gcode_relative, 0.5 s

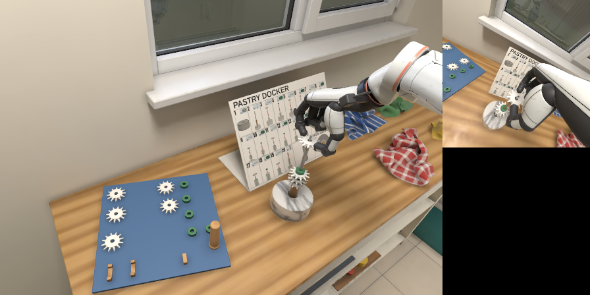R 627 -231 258, 0 11 -99, 100 7 1, 23, tips 24 35 155, 24 97 157, 9 63 94, -14 59 85, -30 57 77. Base. Camera 165 193 725, 71 -28 -65, -33 -94 4

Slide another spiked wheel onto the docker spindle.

G91 G1 X0.0 Y0.2 Z-18.6 A2.8 B0.4 C0.0 S8.4
M100 (thumb) -0.5 -1.4 -0.1
M100 (index) -1.0 0.9 0.1
M100 (middle) 0.0 -1.0 2.9
M100 (ring) 0.1 -1.0 2.1
M100 (little) 0.4 -1.1 1.9
